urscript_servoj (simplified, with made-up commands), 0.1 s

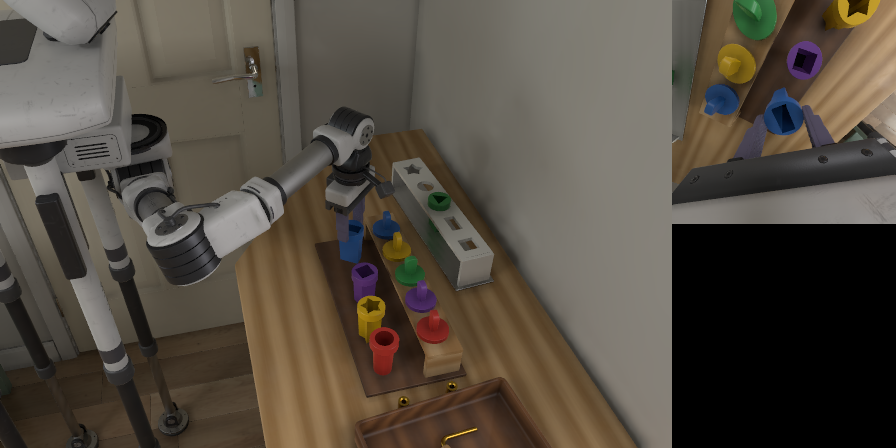R joints 83 103 -76 117 -72 96 -99, 625 -155 150, 0 0 -100, -70 -72 0, 50. Torso joints 589. Camera 378 -1072 943, 18 75 -64, 97 -24 -1
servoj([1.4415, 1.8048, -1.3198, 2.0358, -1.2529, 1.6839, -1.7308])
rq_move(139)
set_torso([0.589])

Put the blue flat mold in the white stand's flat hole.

servoj([1.3994, 1.8826, -1.2698, 1.9407, -1.1753, 1.7293, -1.6130])
rq_move(152)
